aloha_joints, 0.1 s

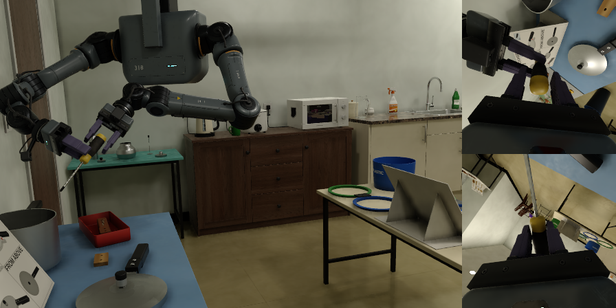R joints 57 32 -64 71 -57 27 -19, 568 -45 332, -1 88 -48, -65 -37 -66, 31. L joints 34 23 -62 112 -2 -70 104, 534 -25 356, 76 -26 -60, -21 77 -60, 48. Torso joints 628. Base. Camera 1608 592 513, -96 -20 -17, -20 98 -4
[0.593, 0.403, -1.088, 1.957, -0.041, -1.228, 1.808, 0.51, 1.003, 0.564, -1.119, 1.231, -0.995, 0.467, -0.329, 0.33, 0.628, 0.000, 0.000, 0.000]

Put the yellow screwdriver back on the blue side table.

[0.572, 0.426, -1.075, 2.048, -0.043, -1.289, 1.803, 0.51, 1.002, 0.565, -1.118, 1.232, -0.994, 0.467, -0.329, 0.00, 0.628, 0.000, 0.000, 0.000]
